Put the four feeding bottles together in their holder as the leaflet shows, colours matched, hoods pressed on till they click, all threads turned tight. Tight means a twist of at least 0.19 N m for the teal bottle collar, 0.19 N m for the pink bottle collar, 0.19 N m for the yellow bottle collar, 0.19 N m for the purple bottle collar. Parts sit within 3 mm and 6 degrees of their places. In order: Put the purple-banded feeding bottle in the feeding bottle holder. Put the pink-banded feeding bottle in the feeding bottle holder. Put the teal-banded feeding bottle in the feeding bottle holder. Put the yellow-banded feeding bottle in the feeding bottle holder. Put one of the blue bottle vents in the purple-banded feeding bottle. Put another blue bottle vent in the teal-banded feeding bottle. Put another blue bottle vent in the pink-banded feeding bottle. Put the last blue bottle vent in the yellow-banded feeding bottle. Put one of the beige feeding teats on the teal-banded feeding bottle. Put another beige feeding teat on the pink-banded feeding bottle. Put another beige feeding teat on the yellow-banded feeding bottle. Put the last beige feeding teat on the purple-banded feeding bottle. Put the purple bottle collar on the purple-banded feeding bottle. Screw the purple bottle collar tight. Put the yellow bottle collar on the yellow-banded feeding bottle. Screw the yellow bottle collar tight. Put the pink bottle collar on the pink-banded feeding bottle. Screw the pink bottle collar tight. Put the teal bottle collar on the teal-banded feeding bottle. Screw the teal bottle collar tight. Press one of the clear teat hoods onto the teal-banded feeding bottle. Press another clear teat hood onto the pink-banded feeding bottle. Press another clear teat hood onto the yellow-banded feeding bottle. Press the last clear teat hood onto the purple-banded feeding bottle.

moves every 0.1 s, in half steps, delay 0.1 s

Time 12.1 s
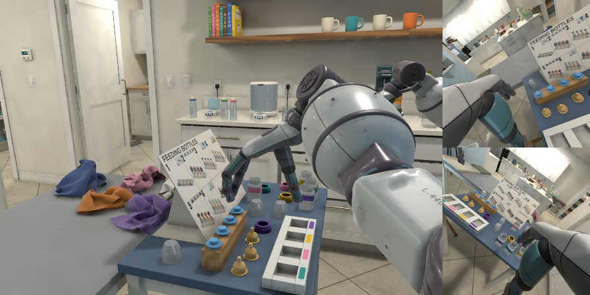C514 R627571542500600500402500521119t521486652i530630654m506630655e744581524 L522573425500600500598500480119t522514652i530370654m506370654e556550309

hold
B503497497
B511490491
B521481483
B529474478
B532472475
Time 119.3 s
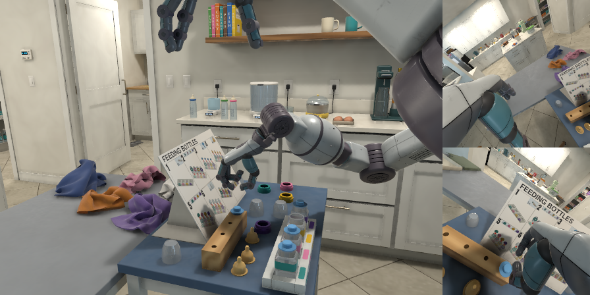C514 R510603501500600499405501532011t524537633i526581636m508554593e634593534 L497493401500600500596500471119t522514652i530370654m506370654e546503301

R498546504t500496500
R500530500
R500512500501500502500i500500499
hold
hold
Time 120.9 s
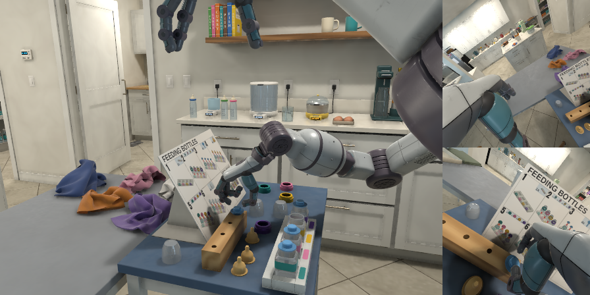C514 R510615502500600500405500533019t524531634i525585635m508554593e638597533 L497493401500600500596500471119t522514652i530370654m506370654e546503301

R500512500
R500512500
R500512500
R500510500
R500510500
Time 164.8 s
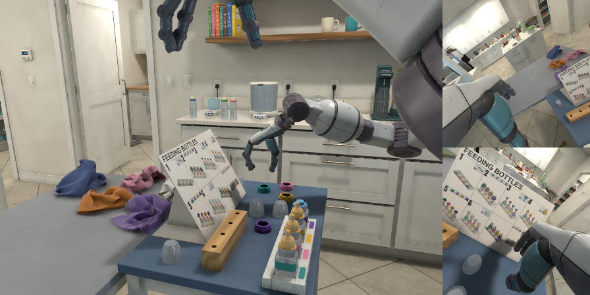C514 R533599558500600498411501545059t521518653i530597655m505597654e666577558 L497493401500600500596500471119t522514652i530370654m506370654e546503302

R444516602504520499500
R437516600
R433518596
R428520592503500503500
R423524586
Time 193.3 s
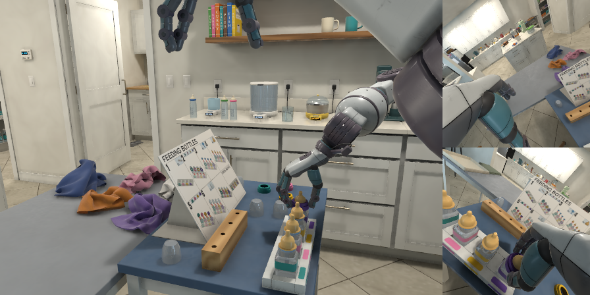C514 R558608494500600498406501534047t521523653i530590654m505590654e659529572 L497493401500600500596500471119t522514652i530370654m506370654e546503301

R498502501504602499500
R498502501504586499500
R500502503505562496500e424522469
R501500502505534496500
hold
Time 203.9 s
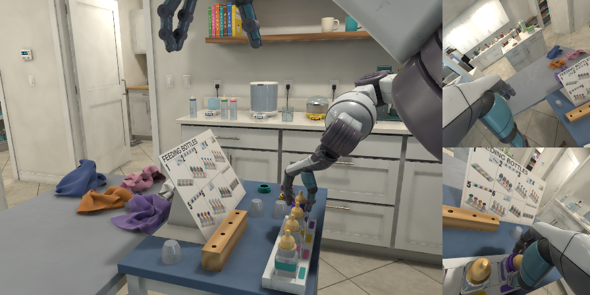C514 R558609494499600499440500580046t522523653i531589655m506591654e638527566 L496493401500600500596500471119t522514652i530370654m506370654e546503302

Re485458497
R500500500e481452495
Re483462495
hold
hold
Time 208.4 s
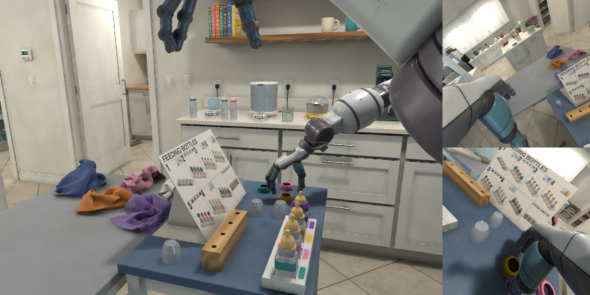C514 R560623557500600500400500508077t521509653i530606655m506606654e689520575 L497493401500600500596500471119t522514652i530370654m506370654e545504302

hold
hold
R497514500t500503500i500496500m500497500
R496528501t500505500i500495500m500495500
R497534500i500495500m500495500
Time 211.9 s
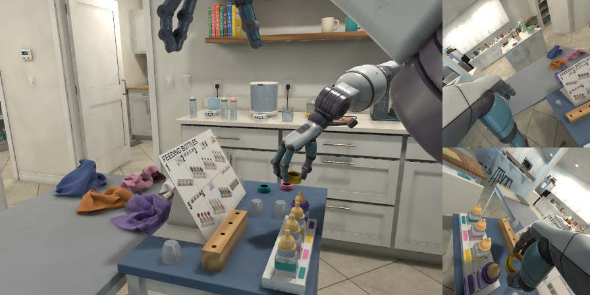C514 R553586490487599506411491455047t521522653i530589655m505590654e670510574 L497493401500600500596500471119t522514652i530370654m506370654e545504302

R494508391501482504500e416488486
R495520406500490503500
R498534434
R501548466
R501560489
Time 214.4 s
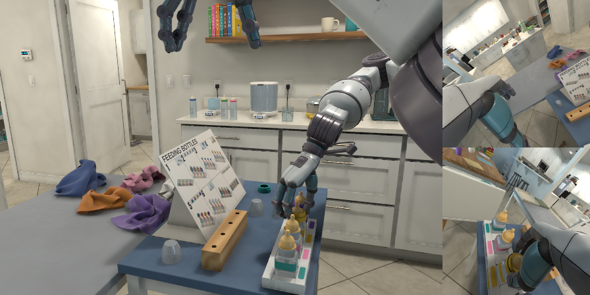C514 R552607473499600500415500448047t521522653i530589655m505590654e646513569 L497493401500600500596500471119t522514652i530370654m506370654e545504302

hold
hold
R499502498502524499500t502520497i499486497m501493499
R497504500502548499500t502522496i499485496e490526498
R497504500502572499500m501492498
R497504500501584502500t503523496e459536484
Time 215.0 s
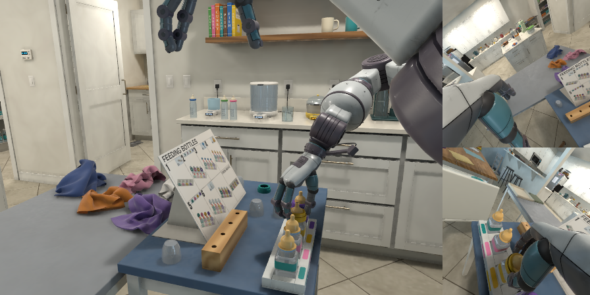C514 R552607473500600500403501474047t521522653i530589654m506590654e644518569 L497493401500600500596500471119t522514652i530370654m506370654e545504302

R497504500501596502500
R496504501503602500500e412536461
R496504501503608500500
R497504500504610499500e385536439
R498504501504612499500
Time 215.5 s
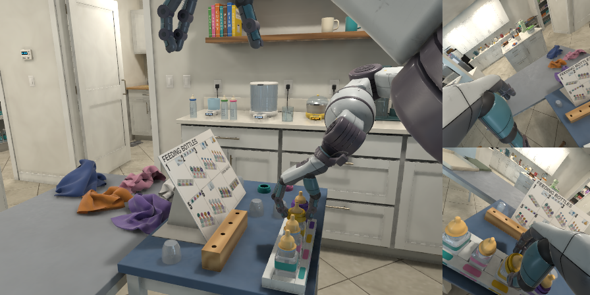C514 R551607474500600499419501559047t521522653i530589654m506589654e625527559 L497493401500600500596500471119t522514652i530370654m506370654e545504302

R498504501503610497500e394524427
R500504500503598497500e403484432
R500504500503578497500e417446439
R502502499503552497500e442450454
R502502499503524497500
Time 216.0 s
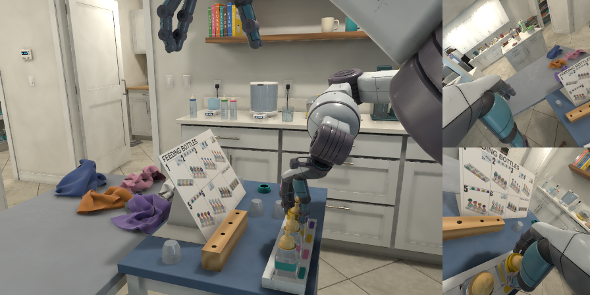C514 R551607474500600499478501598047t521522653i530589654m506589654e605523546 L496493401500600500596500471119t522514652i530370654m506370654e545504302

hold
hold
hold
R499502498t502516498i499490498m501495499e495490497
Rt500505500i500497500m500498500e493482495
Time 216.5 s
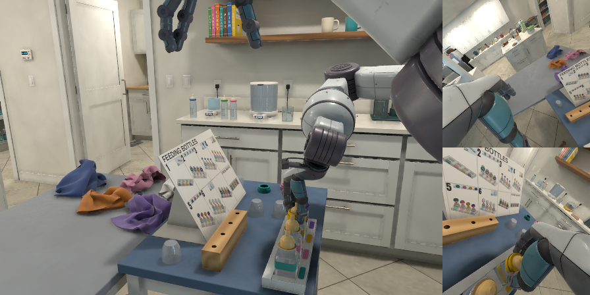C514 R551607474501600500483500599047t521522653i530589654m506589654e603522545 L497493401500600500596500471119t522514652i530370654m506370654e545504302

Rt500499500i500501500m500501500
hold
R500502500t500499500m500501500
R500500500500498500500i500501500m500501500e500492500
R500500497500478500500t500497500i500503500m500503500e505470506
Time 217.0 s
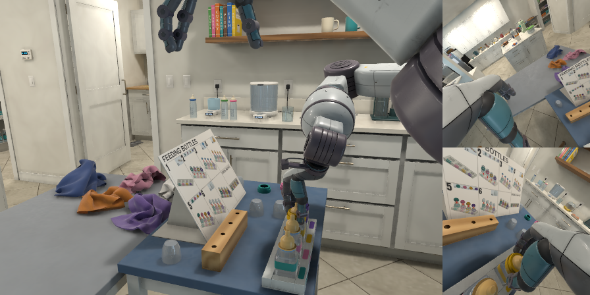C514 R551607474501600501483500599051t521520653i530591654m506592654e603519544 L497493401500600500596500471119t522514652i530370654m506370654e545504302

R499498496500454500500t500493500i500508500m500509500
R502498496500428500500t500495500i500508500e540462537
R502498499498408501500t500498500m500505500
R504498499498398501500i500502500
R506498501498394501500t500501500
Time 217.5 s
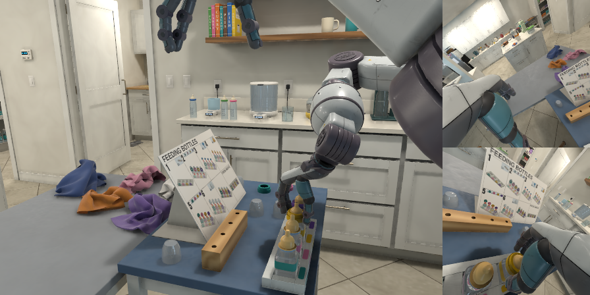C514 R551607473501600502434500575065t521515653i530600654m506600655e614512553 L496493401500600500596500471119t522514652i530370654m506370654e545504302

R506498501496394501500e613482565
R503498500496396501500
R501498502496398501500e600474547
R504502502496400501500e577462531
R501498502496408501500
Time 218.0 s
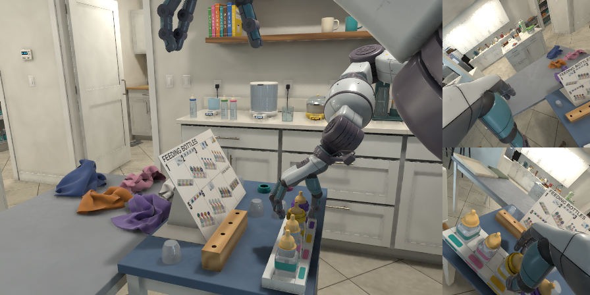C514 R552607473501600503401501486064t521516653i530600654m506600655e636504565 L497493401500600500596500471119t522514652i530370654m506370654e546503301

R503500500496418501500e520438499 Le498502501
R498496501496428501500
R498496501496446501500
R497496503497462500500
R500498503499472498500e469436466
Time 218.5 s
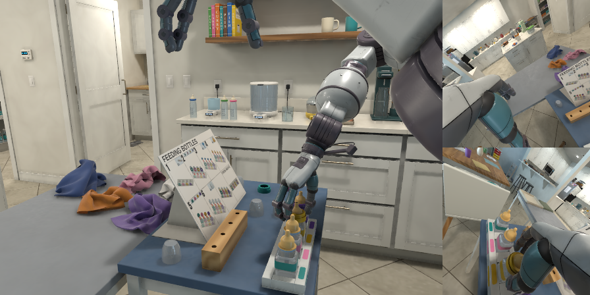C514 R553607473499600501422500437064t521516653i530600654m506600655e635487560 L496493401500600500596500471119t522514652i530370654m506370654e545504302

R497498503499476498500e481462480
R498500501499484498500
hold
hold
hold
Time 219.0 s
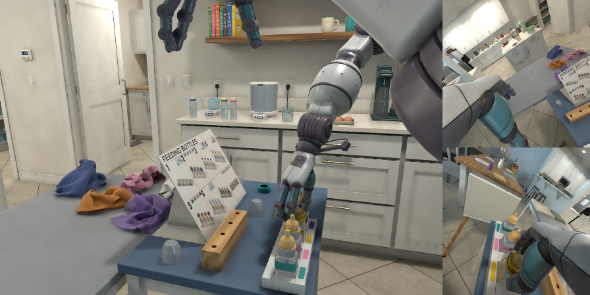C514 R552607474499600501432500426064t521516653i530600654m506600655e632482557 L497493401500600500596500471119t522514652i530370654m506370654e545504302

hold
hold
R500502500t500502500i500498500m500498500e508512509
Rt500505500i500495500m500495500e511520514
Rm500495500
R500502500t500505500i500495500m500495500
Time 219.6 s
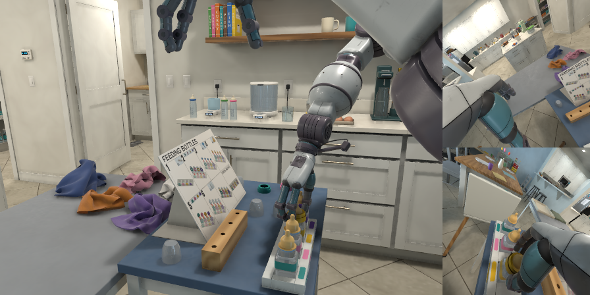C514 R552607474499600501432500427056t521519653i530596654m506596655e633484559 L497493401500600500596500471119t522514652i530370654m506370654e546503301

Rt500504500i500495500m500495500
Rt500504500m500495500
Rt500504500i500496500m500495500
R500500500500502500500i500498500m500499499
R500500500500512500500t501513498i500494499m500497499e514526514
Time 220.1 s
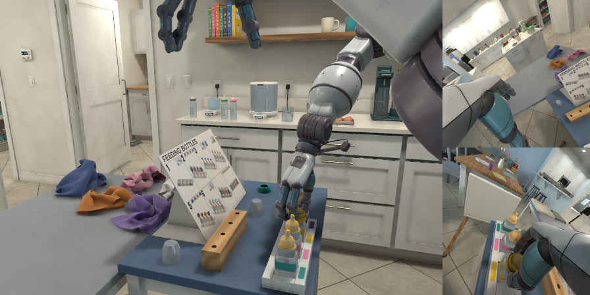C514 R552607474500600501432500427050t521522654i530592654m506591655e633484559 L496493401500600500596500471119t522514652i530370654m506370654e546503301

R500502497500526500500t502522496i499489498m500495498
R500502500500534500500t502522495i499487497m500493498e540588540
R498502501500546500500t503523495i499485497m501491498
R498502501500558500500
R497502500501566502500
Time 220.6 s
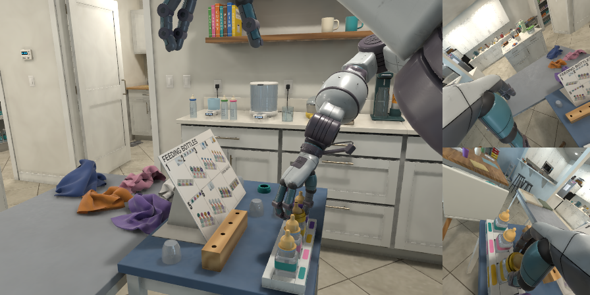C514 R552608473501600500409501459047t521524653i530591654m506592654e641503566 L497493401500600500596500471119t522514652i530370654m506370654e546503301

R496502498501578502500m500491498e490564503
R496502498501588502500e457546486
R496502498501596502500
R496502501503600500500e410530460
R497502500504602499500
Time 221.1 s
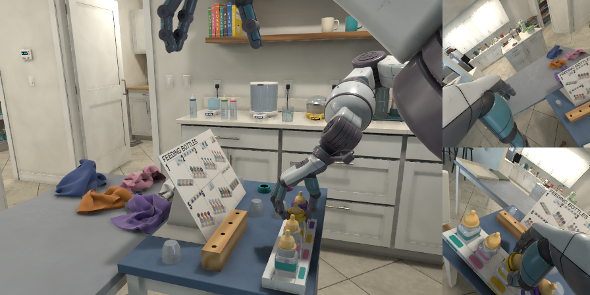C514 R551608473500600499404500528046t521524653i530591654m505591654e631515563 L497493401500600500596500471119t522514652i530370654m506370654e545504302

R497502500504602499500e393528438
R497502500504588499500e404512439
R500502500504570499500e423502447
R500502500504544499500
R500502500503520497500
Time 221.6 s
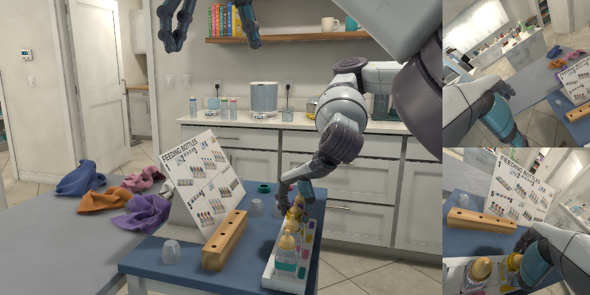C514 R551608473499600500443500582046t521524653i530591654m505591654e612519552 L496493401500600500596500471119t522514652i530370654m506370654e546503302

hold
hold
hold
hold
Re505524503
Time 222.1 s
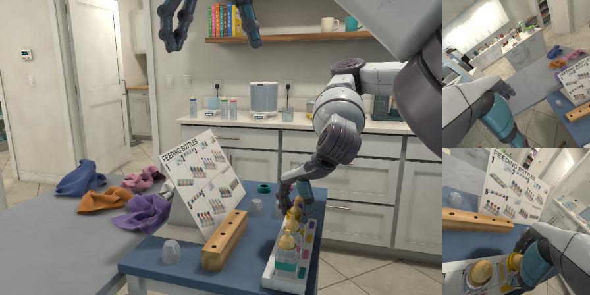C514 R551608474500600500445500584046t521524653i530591654m505591654e611519551 L497493401500600500596500471119t522514652i530370654m506370654e546503301

Re513544510
Re518560509
Re518556509
Rt501523495e517556505
Re515552503
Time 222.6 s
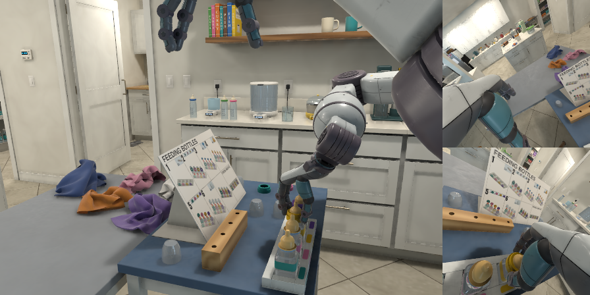C514 R551608473501600500445500584046t521524653i530591654m505591654e614531552 L497493401500600500596500471119t522514652i530370654m506370654e545504302

hold
hold
hold
R501500502t501517497i500489498m501493498
Rt500506499i500496499m500498499
Rt500499500i500501500m500501500
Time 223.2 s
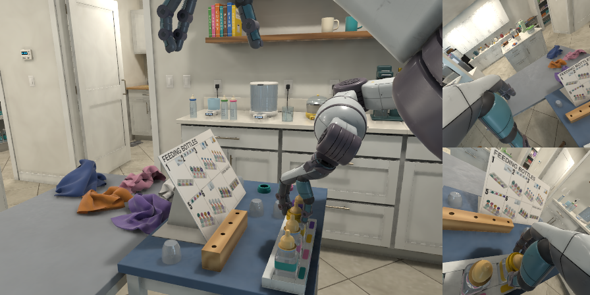C514 R551608474501600500445500584048t521523653i530591654m505591654e616535553 L497493401500600500596500471119t522514652i530370654m506370654e546503301

R500500500
Ri500501500m500501500
R500500500500496500500t501500500i500501500m500501500
R502498499500476500500t500498500i500503500m500503500
R503498497500452500500t500494500i500508500m500508500
R504498499500422500500t500494500i500507500m500507500e569468547
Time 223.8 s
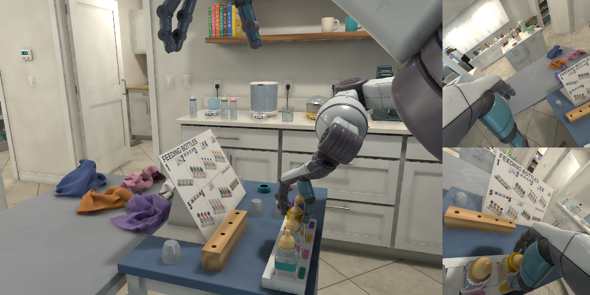C514 R551608473501600501432500574056t521520653i530596654m505596654e619533555 L496493401500600500596500471119t522514652i530370654m506370654e546503301

R504498499498400501500t500496500i500504500m501504500
R506498501498390501500t500499500e612460561
R507498499497390500500
R503498500496398501500e591462539
R501500502496408501500
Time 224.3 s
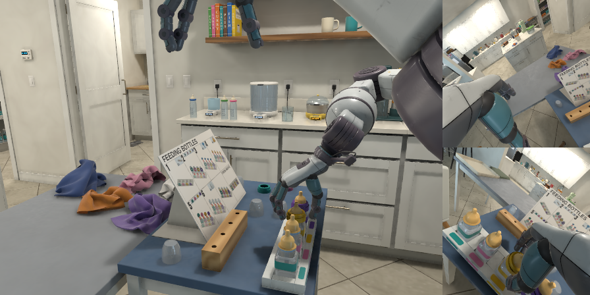C514 R552608473501600503400501493064t521516653i530600654m506600655e642524567 L497493401500600500596500471119t522514652i530370654m506370654e545504302

R501500502496418501500
R501500502496432501500e526466510
R500498503496442501500
R500498500497444500500e493452498
R500498500497446500500e480448491
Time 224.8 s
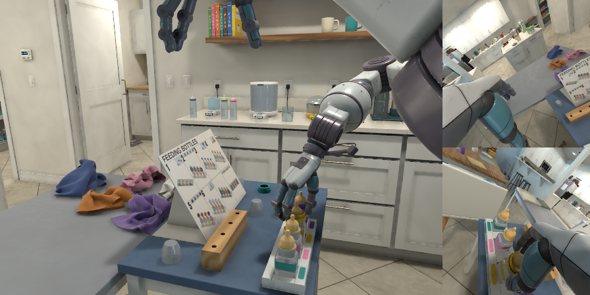C514 R553608473499600502425500434063t521516653i530600654m506600655e647515569 L497493401500600500596500471119t522514652i530370654m506370654e546503301

R498498501497446500500
R498500504499448498500e485506494
R498500501499446498500e492542499
R501500502499444498500e490564498
R500500503499436498500e478564492
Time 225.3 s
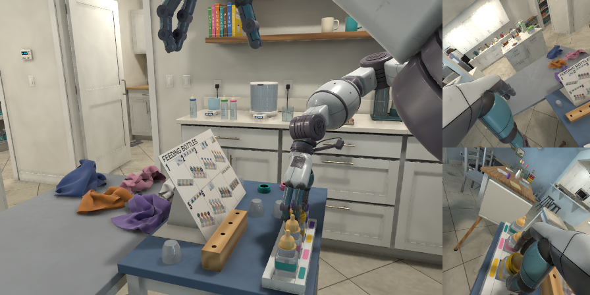C514 R553607474498600501463500407063t521516653i530600654m506600655e643517568 L497493401500600500596500471119t522514652i530370654m506370654e546504302

R500500503499426498500
R498500501500414497500
R497500500502402499500e417518462
R497500500502392499500
R497500500502388499500e394502442
